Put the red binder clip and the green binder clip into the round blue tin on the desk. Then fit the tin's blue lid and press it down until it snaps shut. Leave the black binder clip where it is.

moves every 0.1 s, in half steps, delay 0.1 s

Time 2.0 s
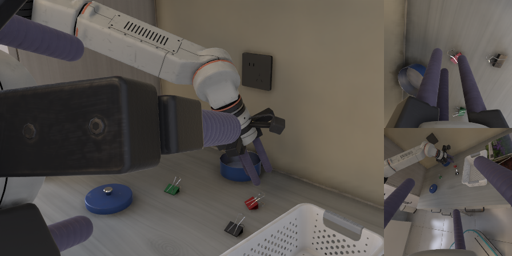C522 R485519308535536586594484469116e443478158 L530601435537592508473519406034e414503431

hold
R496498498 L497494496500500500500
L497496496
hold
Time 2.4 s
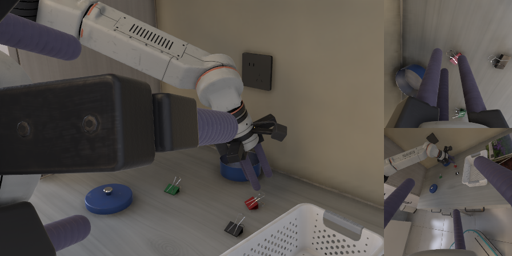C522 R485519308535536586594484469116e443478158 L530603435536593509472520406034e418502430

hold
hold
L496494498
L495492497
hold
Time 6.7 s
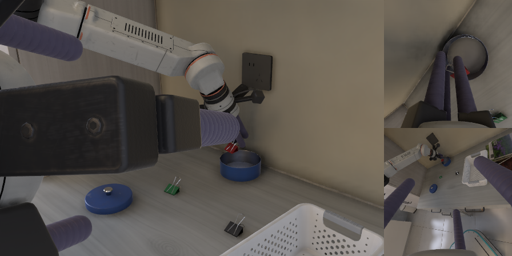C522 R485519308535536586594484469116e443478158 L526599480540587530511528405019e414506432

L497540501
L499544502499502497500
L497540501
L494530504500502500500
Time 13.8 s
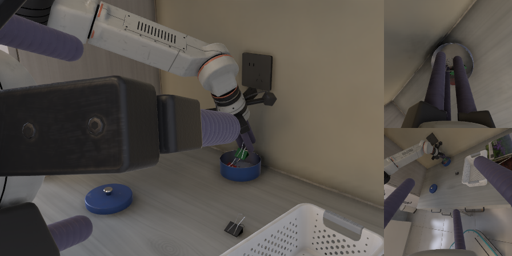C522 R485519308535536586594484469116e443478158 L530599474535589529521523405018e420505430

L496498498
L498502499
L496522498
L493542496
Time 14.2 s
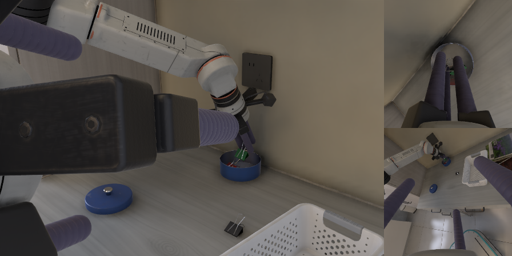C522 R485519308535536586594484469116e443478158 L530600474536589529520523405018e420505430

L491550495
L496544495
L501530498
L504516502
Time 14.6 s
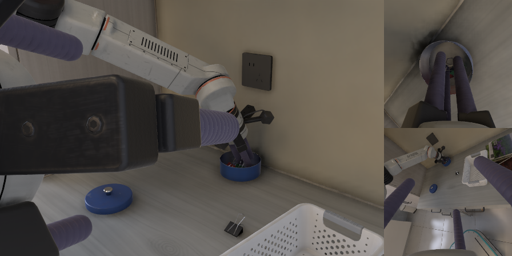C522 R485519308535536586594484469116e443478158 L530611473536589529520523405018e423508429

L504508502
L501506503500500500510
L500502500500500500506
hold
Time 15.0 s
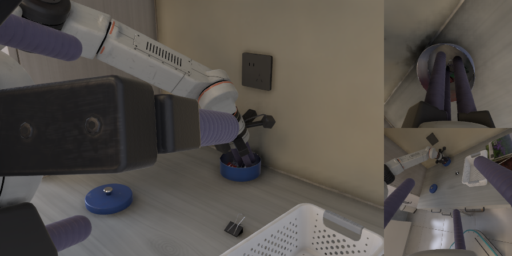C522 R485519308535536586594484469116e443478158 L531614474535589528520522405023e426509428

hold
L496494498
hold
hold
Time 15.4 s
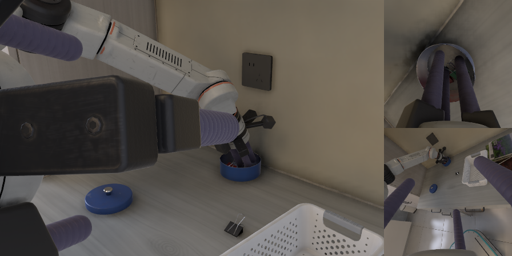C522 R485519308535536586594484469116e443478158 L531614474536589529520523405024e426510428

hold
L490478493
L482456486500498500500
L476430481500496500500e447494520
L468418479499492502510e434506523
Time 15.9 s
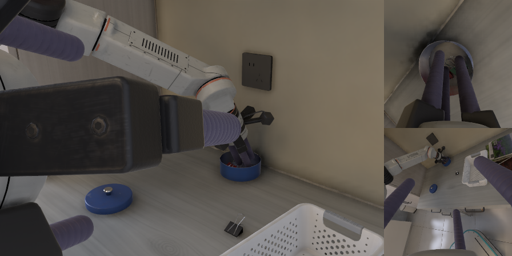C522 R485519308535536586594484469116e443478158 L529610473535589529521523405024e422507429

L442438477499490502500
L421468471499488502500
L411492468496488503500
L411502468496490503500
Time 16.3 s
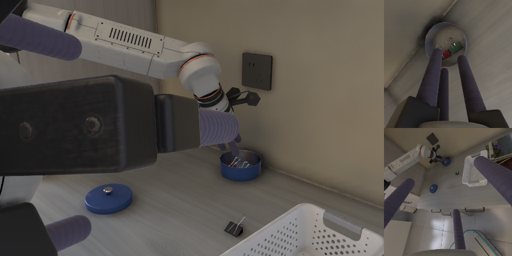C522 R485519308535536587594484469116e443478158 L517597468533589531527522406034e402512435

L409504467499490502500e413558503
L401504465499488502500e411548495
L389504463498486504500e405550487
L390504464498488504500e409550480
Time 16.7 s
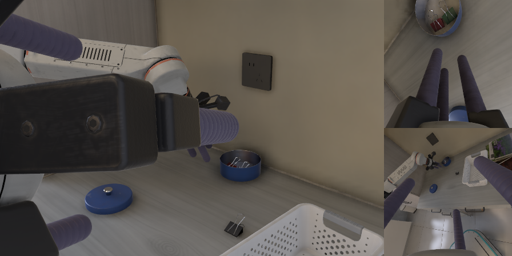C522 R485519308535536586594484469116e443478158 L498598460530590531534521408034e381526436

L395504464498488504500
L393506463498488504500
L393506463498488504500
L393506463498488504500
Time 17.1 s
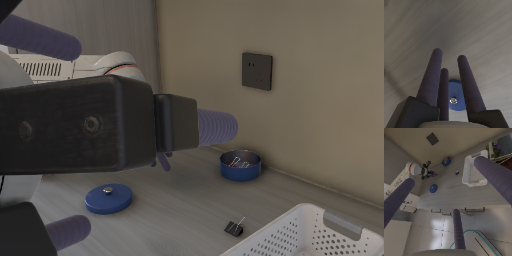C522 R485519308535536587594484469116e443478158 L474599453526591533542520412034e359536430

L395506464498488504500
L399506464498488504500
L413504469498490504500
L435502478498492504500e453484474
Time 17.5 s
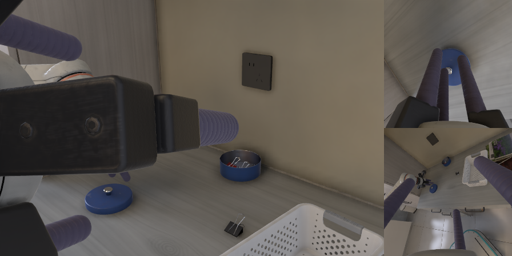C522 R485519308535536587594484469116e443478158 L455600446523591534549519415034e340540419

L457502487
L480500494501498503500
hold
hold
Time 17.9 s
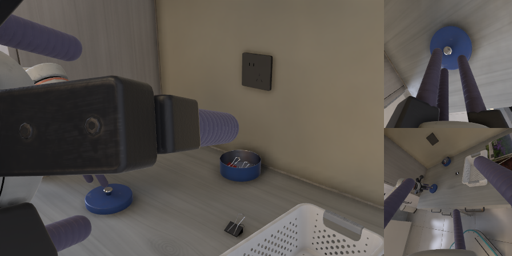C522 R485519308535536586594484469116e443478158 L443601442520592534553520417034e332538415

hold
hold
L499508502
L504522506
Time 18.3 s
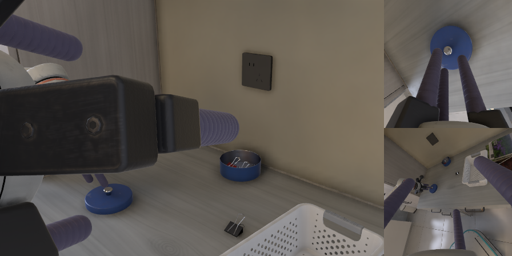C522 R485519308535536586594484469116e443478158 L443602442519592535553520417034e332538415

L506532510
L507536513
L505532512
L504522506
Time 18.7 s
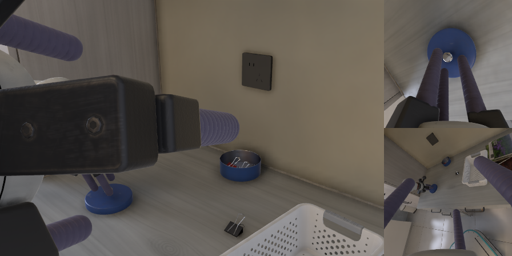C522 R485519308535536586594484469116e443478158 L444609444519592534553520417034e334539416

L501514503
L499508502
L499506502
hold
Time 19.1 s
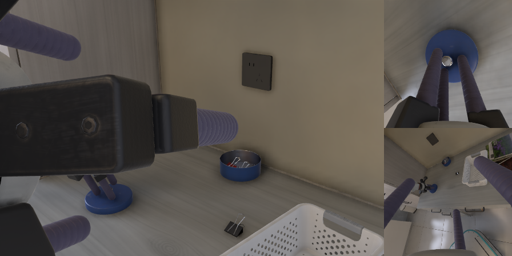C522 R485519307535536587594484469116e443478158 L445612445519592535553520417034e335540416

L499506502500498500490
L499506502500498500490
L499506502500500500490
L498504504500500500490
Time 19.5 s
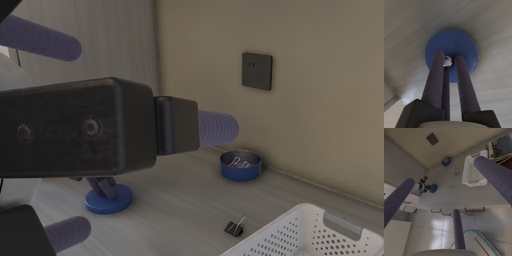C522 R485519308535536587594484469116e443478158 L445612445519592534553520418025e336540416

L498504504500500500490
L497504501500500500480
hold
hold
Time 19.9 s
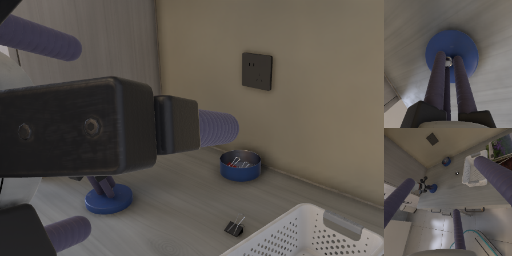C522 R485519308535536587594484469116e443478158 L445612445519592535553520418019e335540416

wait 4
L498486499
L500462500
L504432502500504500500
L513418502500508500500
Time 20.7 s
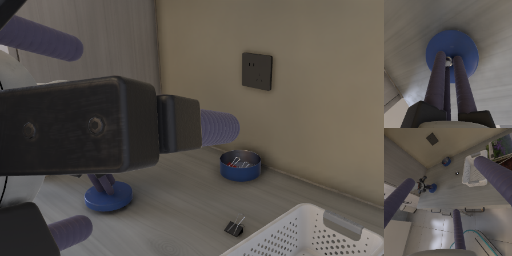C522 R485519308535536586594484469116e443478158 L445609446519592534553520418019e335539416

L545436514500510500500
L580466528500510500500
L597488534501510498500
L599496535503510499500
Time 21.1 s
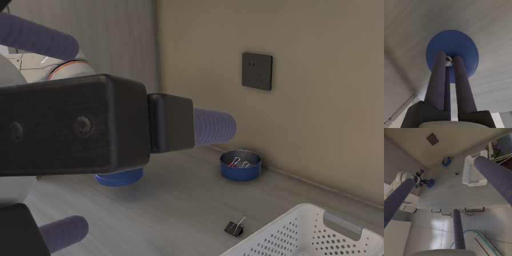C522 R485519307535536586594484469116e443478158 L455596449521592532547519414019e343535423

L597496534503510499500
L597496534501508498500
L599496535502508496500
L599496535502510496500
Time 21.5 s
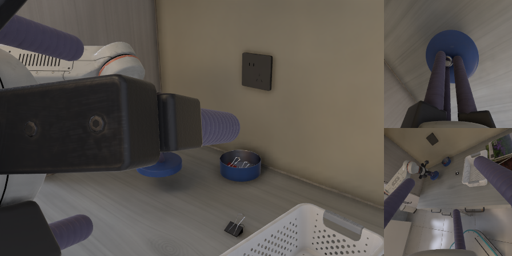C522 R485519308535536586594484469116e443478158 L477596457523592531541520411019e364531432

L599498535502510496500
L596498536501510498500
L594498535501510498500
L593496534502510496500
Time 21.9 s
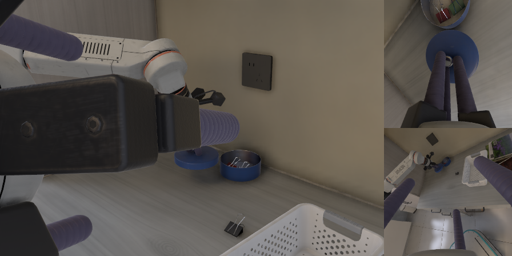C522 R485519308535536586594484469116e443478158 L500596466525592530535520408019e386522436

L591496533502508496500
L586498530501508498500
L563508521501506498500
L534518513502504496500
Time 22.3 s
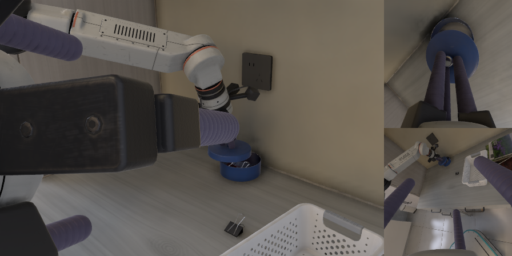C522 R485519308535536586594484469116e443478158 L520596473528592528529520406019e410511433

L511514505
hold
L496498500500500500500
hold
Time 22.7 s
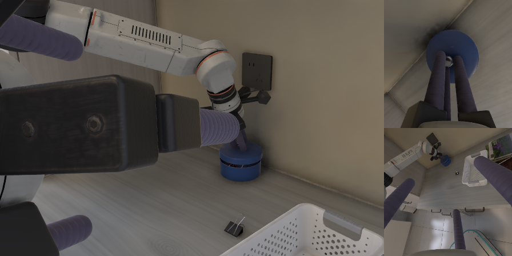C522 R485519308535536586594484469116e443478158 L525599475530591528527520406019e416510432

hold
hold
L496496498
hold
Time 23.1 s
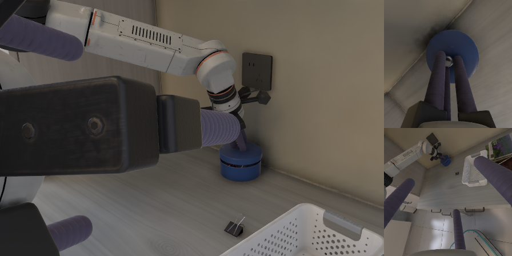C522 R485519308535536586594484469116e443478158 L525600475529591528527520406019e416510431

L495494497
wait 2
L498496499
hold
L498498499
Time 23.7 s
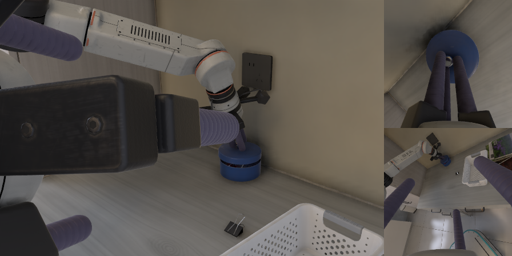C522 R485519308535536586594484469116e443478158 L525599475529591528527520406019e416510432

L499502497503500499500
L499506497
L499508497
L498510499
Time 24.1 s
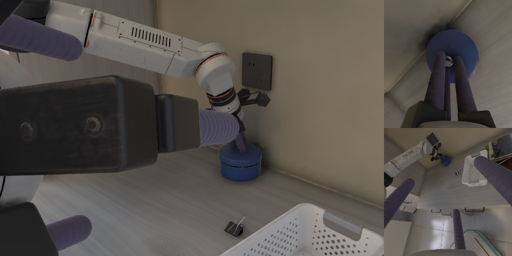C522 R485519308535536586594484469116e443478158 L525601475529591529527521406019e416510432

L496510498
L496506498
hold
hold
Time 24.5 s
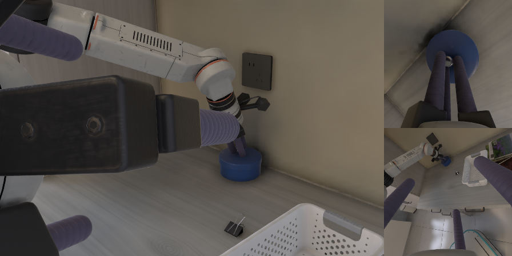C522 R485519308535536586594484469116e443478158 L525604475529591529527521406019e417511431

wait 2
L499504497
L498512499
L496516498
L496514498
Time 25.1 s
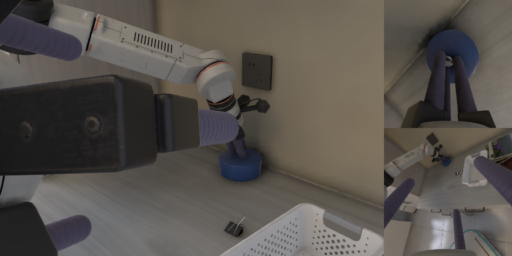C522 R485519308535536586594484469116e443478158 L525605475529591529527521406019e418511431

L496514498
hold
hold
L496508500
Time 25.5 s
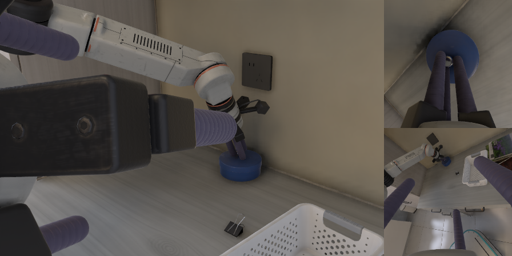C522 R485519307535536587594484469116e443478158 L525605475530591530528522406019e418511431

L496504500499500502520
L496502498
hold
R496498498
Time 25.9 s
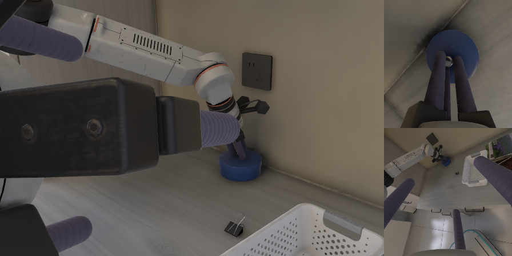C522 R485519308535536586594484469116e443478158 L525605475530591530528522406020e418511431

hold
hold
L497502492
L492488489
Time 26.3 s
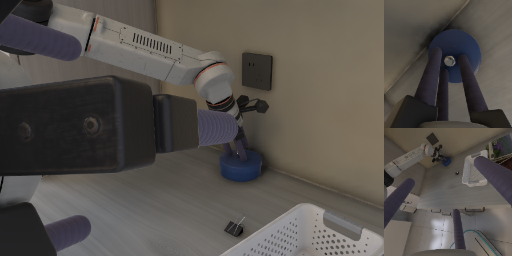C522 R485519308535536586594484469116e443478158 L525605476530591530528522406037e418511431

L486466484499500502540
L480436478500500500540
L471416469500500500540
L464414457500500500540
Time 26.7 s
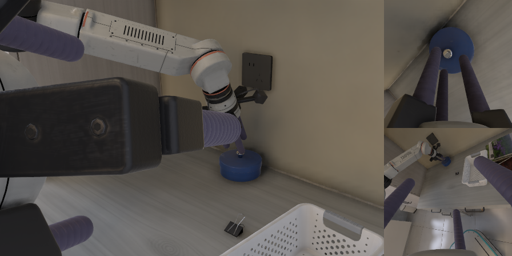C522 R485519308535536587594484469116e443478158 L522596472530591529527521406048e412510433

L464418443500500500540
L463428432499500502537
L465438424
L466444422
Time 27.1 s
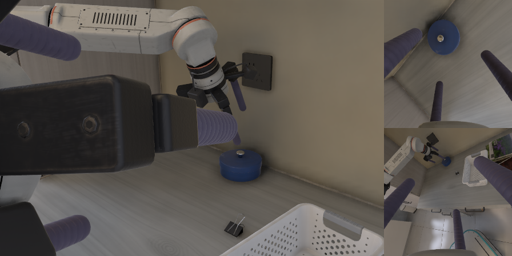C522 R485519308535536587594484469116e443478158 L514579459530591529527521406116e398514436

L466448426
L473460443
L482474461
L490486479
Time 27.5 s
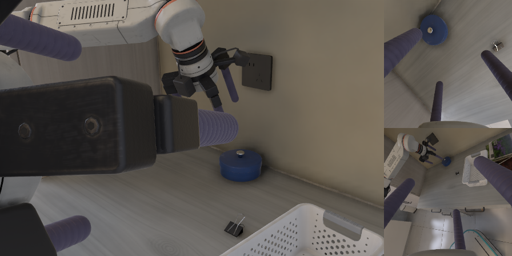C522 R485519308535536587594484469116e443478158 L508569445530591529527521406116e392518436

hold
hold
hold
L496496498
